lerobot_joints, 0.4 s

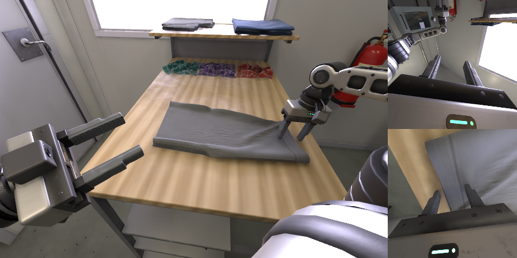R joints 80 110 -89 105 94 -79 -147, 259 -540 825, 4 5 -100, 61 79 7, 58. L joints 52 43 -62 132 -69 15 124, 314 -63 1029, 2 -99 10, 96 5 29, 56. Torso joints 309. Base. Head -34 40. Camera 110 -48 1192, 63 -43 -64, -56 -83 0
{"right_j1.pos": 79.6, "right_j2.pos": 110.0, "right_j3.pos": -88.7, "right_j4.pos": 105.5, "right_j5.pos": 94.5, "right_j6.pos": -78.6, "right_j7.pos": -147.3, "right_grip.pos": 53, "left_j1.pos": 52.3, "left_j2.pos": 42.9, "left_j3.pos": -62.3, "left_j4.pos": 131.7, "left_j5.pos": -69.1, "left_j6.pos": 14.9, "left_j7.pos": 123.7, "left_grip.pos": 51, "t1.pos": 309.4, "forward.pos": 0.0, "left.pos": 0.0, "turn_left.pos": 0.0, "pan.pos": -34.4, "tilt.pos": 40.1}

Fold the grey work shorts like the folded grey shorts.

{"right_j1.pos": 78.8, "right_j2.pos": 109.1, "right_j3.pos": -90.2, "right_j4.pos": 105.3, "right_j5.pos": 94.0, "right_j6.pos": -76.4, "right_j7.pos": -146.7, "right_grip.pos": 53, "left_j1.pos": 52.3, "left_j2.pos": 42.9, "left_j3.pos": -62.3, "left_j4.pos": 131.6, "left_j5.pos": -69.1, "left_j6.pos": 14.9, "left_j7.pos": 123.7, "left_grip.pos": 51, "t1.pos": 309.4, "forward.pos": 0.0, "left.pos": 0.0, "turn_left.pos": 0.0, "pan.pos": -34.3, "tilt.pos": 40.1}
